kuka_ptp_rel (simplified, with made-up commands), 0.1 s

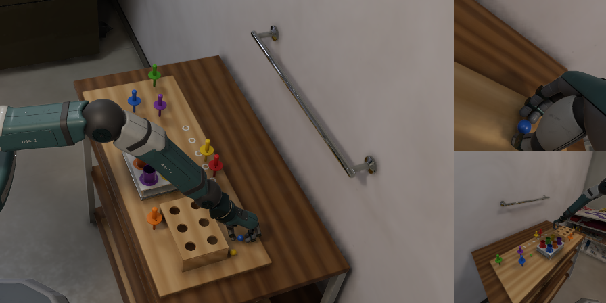R joints 1 70 70 3 0, 760 3 829, 0 0 -100, 100 -2 0, 24, tips 15 28 125, 24 66 125, 7 66 125. Torso joints 724. Base. Camera 488 -1052 2302, 13 68 -72, 99 -7 10

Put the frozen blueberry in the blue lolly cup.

GRIP(14.9)
SET_thumb({thumb_x 0.0, thumb_y 1.4, thumb_z 0.0})
SET_index({index_x 0.0, index_y -1.4, index_z 0.0})
SET_middle({middle_x 0.0, middle_y -1.4, middle_z 0.0})
